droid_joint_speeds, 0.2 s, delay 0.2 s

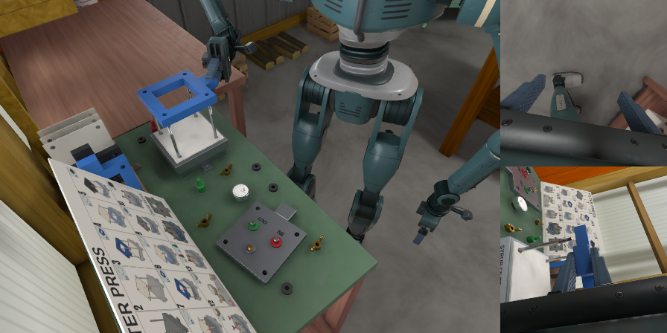R joints 54 104 -129 137 -104 -63 -121, 285 -313 1049, 95 30 1, -1 0 100, 22. L joints 6 35 -94 50 -162 15 -24, 97 327 495, -1 -1 -100, 99 -17 -1, 110. Torso joints 488. Camera 853 134 1533, -55 -35 -75, -46 88 -7

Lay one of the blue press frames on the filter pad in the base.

[-0.27, -0.43, 0.05, -0.31, 0.10, -0.34, -0.09, 1.00, 0.00, -0.03, -0.02, -0.05, 0.02, -0.03, -0.01, 0.00, 0.005]
